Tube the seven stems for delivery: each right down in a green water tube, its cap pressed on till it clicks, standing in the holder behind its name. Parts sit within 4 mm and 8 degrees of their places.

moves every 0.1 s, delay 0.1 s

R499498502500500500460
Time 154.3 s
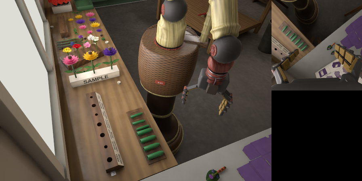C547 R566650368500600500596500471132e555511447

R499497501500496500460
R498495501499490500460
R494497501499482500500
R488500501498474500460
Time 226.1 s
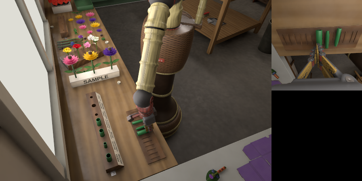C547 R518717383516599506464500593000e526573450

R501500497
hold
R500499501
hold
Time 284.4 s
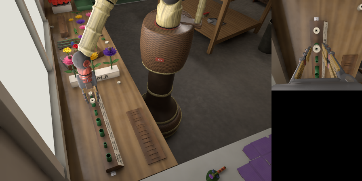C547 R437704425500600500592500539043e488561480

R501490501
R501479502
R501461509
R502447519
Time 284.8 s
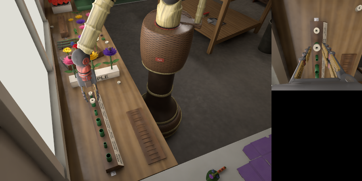C547 R436699425500600500592500539043e489558481

R502441532
R502444544
R502452554
R501458559
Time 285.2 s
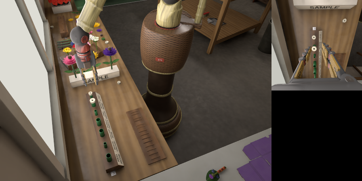C547 R437677438500600499592501539043e493541492

R502466564
R502471566
R502476569
R502480570
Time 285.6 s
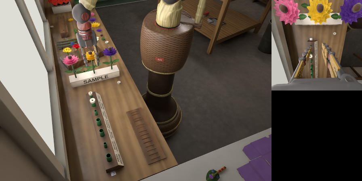C547 R437665463500600499592501539043e499526509

R503486572
R502489572
R502493573
R502495573
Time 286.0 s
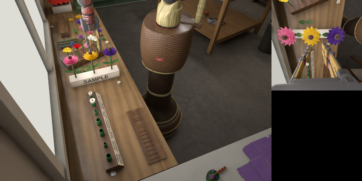C547 R437659491500600499592501539043e504518524

R503499573
R502502573
R502506573
R502509573501500500500
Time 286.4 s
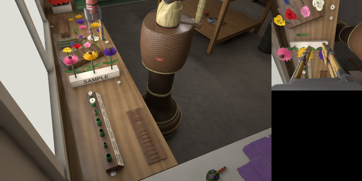C547 R437659516500600499592500539043e506514537

R502513572
R502515571
R502519570
R502521569
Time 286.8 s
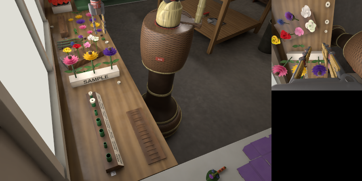C547 R437665548500600499592500539043e504515549

R502526568
R501529567
R501534564
R501537562
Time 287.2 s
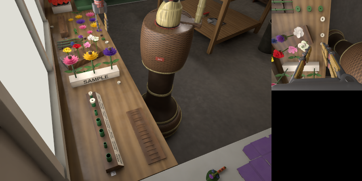C547 R437676574500600499592500539043e498521561

R501541558
R500545554
R500546545
R500544535
